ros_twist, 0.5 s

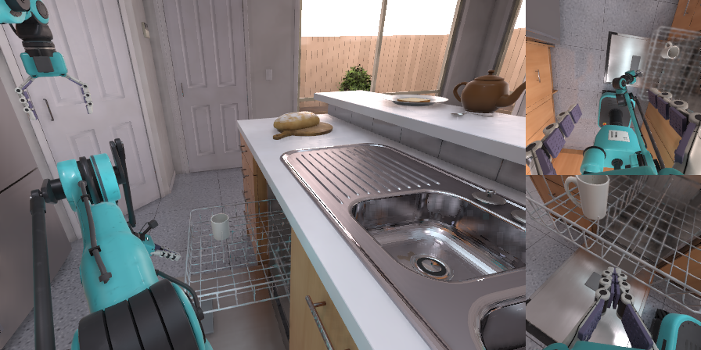R 653 -90 573, 25 -66 -71, -94 -35 0, 0. L 656 123 1118, 0 -1 -100, 34 -94 0, 116. Camera -169 -276 1240, 90 -18 -40, -21 -98 -3

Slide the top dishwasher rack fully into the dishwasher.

right_twist: {linear: {x: 0.000, y: -0.092, z: -0.002}, angular: {x: 0.00, y: 0.00, z: 0.00}}
right_gripper: {position: 0.000}
left_twist: {linear: {x: 0.000, y: 0.000, z: 0.000}, angular: {x: 0.00, y: 0.00, z: 0.00}}
left_gripper: {position: 0.116}
